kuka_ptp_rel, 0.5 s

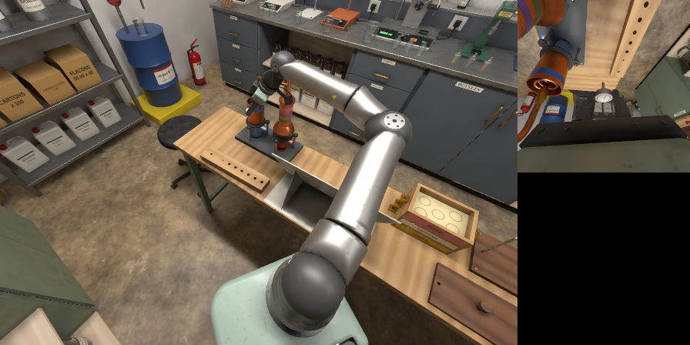R joints 61 75 91 85 118 -65 -27, 667 -104 283, 33 38 -87, -75 66 1, 31. Torso joints 581. Base. Head -21 53. Camera 2 123 805, 56 -22 -80, -36 -93 0

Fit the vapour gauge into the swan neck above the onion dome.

PTP_REL {A1 0.18, A2 -3.74, A3 5.17, A4 -16.03, A5 6.70, A6 -13.95, A7 -12.68}
GRIP(21.0)
